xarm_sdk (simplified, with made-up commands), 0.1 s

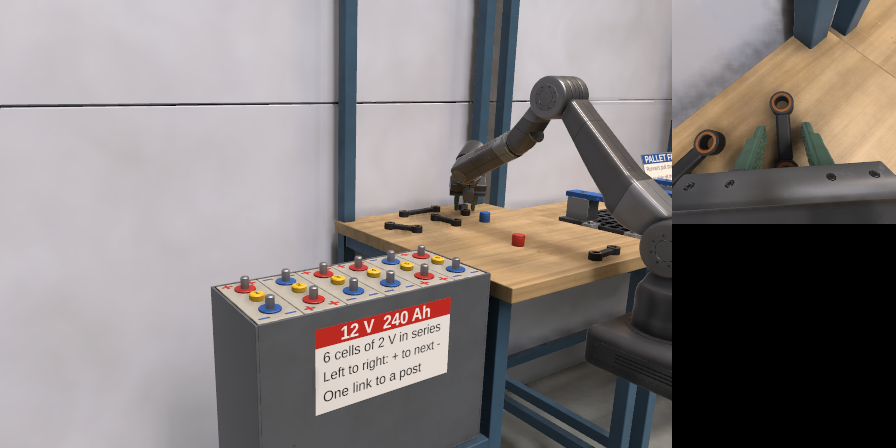R 803 -138 871, 47 -38 -80, -64 -77 0, 42. Base. Camera -478 1168 1236, 82 -52 -23, -53 -85 0
arm.set_servo_cartesian([802.8, -138.0, 871.2, -179.8, -37.1, -39.6])
arm.set_gripper_position(325)
base.move(0.0, 0.0, 0.0)

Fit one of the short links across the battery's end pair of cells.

arm.set_servo_cartesian([802.5, -137.4, 868.4, -179.7, -37.1, -39.6])
base.move(-0.1, -0.2, 0.0)
